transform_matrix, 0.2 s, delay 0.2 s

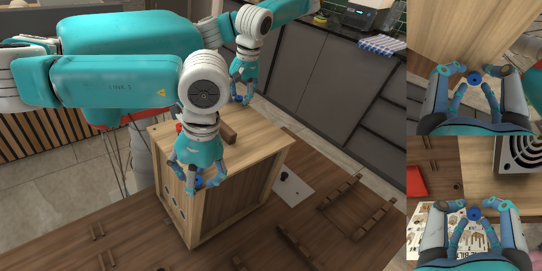R 535 -63 285, 0 -1 -100, 71 71 0, 41, tips 0 -28 123, 28 0 123, 0 27 123, -27 0 123. L 331 207 284, 0 0 -100, -16 -99 0, 42, tips 0 28 123, 28 0 123, 0 -28 123, -28 0 123. Base. Camera 769 -221 650, -61 43 -66, 52 85 7
right matrix: -0.705 0.709 0.002 0.535 0.709 0.705 -0.007 -0.063 -0.007 -0.003 -1.000 0.285; gripper: 0.041; thumb: 0.000 -0.028 0.123; index: 0.028 0.000 0.123; middle: 0.000 0.027 0.123; ring: -0.027 0.000 0.123
left matrix: 0.988 -0.157 0.003 0.331 -0.157 -0.988 -0.002 0.207 0.004 0.001 -1.000 0.284; gripper: 0.042; thumb: 0.000 0.028 0.123; index: 0.028 0.000 0.123; middle: 0.000 -0.028 0.123; ring: -0.028 0.000 0.123
base: 0.000 0.000 0.000

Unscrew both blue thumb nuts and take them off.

right matrix: -0.705 0.709 0.002 0.535 0.709 0.705 -0.007 -0.063 -0.006 -0.003 -1.000 0.285; gripper: 0.029; thumb: 0.000 -0.021 0.123; index: 0.021 0.000 0.123; middle: 0.000 0.021 0.123; ring: -0.021 0.000 0.123
left matrix: 0.988 -0.157 0.003 0.331 -0.157 -0.988 -0.002 0.207 0.003 0.001 -1.000 0.284; gripper: 0.029; thumb: 0.000 0.019 0.123; index: 0.020 0.000 0.123; middle: 0.000 -0.020 0.123; ring: -0.020 0.000 0.123
